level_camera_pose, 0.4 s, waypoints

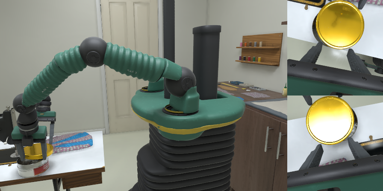R -490 424 925, -2 94 -35, -97 -10 -22, 70. L -459 425 792, -17 94 31, 97 10 22, 70. Base. Camera 520, -1 23 97, 100 3 0
R377606481498594465403490478070 L385606448483594531597510522070 B500500500

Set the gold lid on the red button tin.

R374606480497593464403488478070 L382606447482593531597512523069
